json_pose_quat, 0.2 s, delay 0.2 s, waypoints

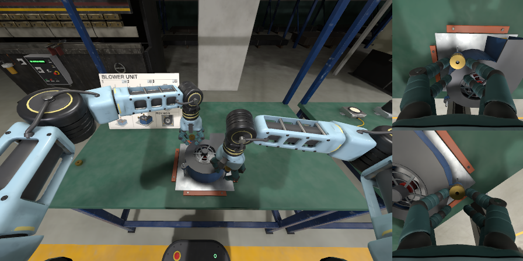R 360 -107 109, 0 0 -100, -67 -74 0, 26, tips 19 -21 131, 19 21 131, -19 19 131, -19 -21 130. L 505 18 111, 0 -1 -100, 0 -100 1, 25, tips 18 20 131, 19 -20 131, -19 -19 131, -19 20 131. Base. Head 0 46. Camera 135 -1 551, 69 0 -72, 0 -100 0
{"right": {"position": [0.360, -0.107, 0.109], "rotation": [0.001, 0.934, -0.357, 0.003], "gripper": 0.026, "thumb": [0.019, -0.021, 0.131], "index": [0.019, 0.021, 0.131], "middle": [-0.019, 0.019, 0.131], "ring": [-0.019, -0.021, 0.130]}, "left": {"position": [0.505, 0.018, 0.111], "rotation": [0.003, 1.000, 0.001, 0.000], "gripper": 0.025, "thumb": [0.018, 0.020, 0.131], "index": [0.019, -0.020, 0.131], "middle": [-0.019, -0.019, 0.131], "ring": [-0.019, 0.020, 0.131]}, "base": [0.000, 0.000, 0.000], "head": [0.001, 0.800]}

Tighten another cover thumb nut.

{"right": {"position": [0.359, -0.108, 0.109], "rotation": [0.002, 0.938, -0.345, 0.003], "gripper": 0.029, "thumb": [0.019, -0.023, 0.131], "index": [0.019, 0.022, 0.131], "middle": [-0.019, 0.013, 0.131], "ring": [-0.019, -0.015, 0.130]}, "left": {"position": [0.506, 0.018, 0.111], "rotation": [0.003, 1.000, 0.015, -0.003], "gripper": 0.029, "thumb": [0.018, 0.023, 0.131], "index": [0.019, -0.022, 0.131], "middle": [-0.019, -0.013, 0.131], "ring": [-0.019, 0.014, 0.131]}, "base": [0.000, 0.000, -0.001], "head": [0.003, 0.800]}
